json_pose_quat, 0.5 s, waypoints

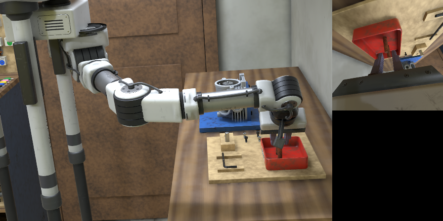R 776 -182 79, -1 62 -79, -100 -2 0, 24. Base. Camera 628 -1573 657, -10 94 -32, 99 8 -8
{"arm": {"position": [0.776, -0.182, 0.079], "rotation": [0.230, -0.674, 0.662, 0.233], "gripper": 0.024}, "base": [0.000, 0.000, 0.000]}

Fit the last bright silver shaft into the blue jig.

{"arm": {"position": [0.774, -0.181, 0.096]}}
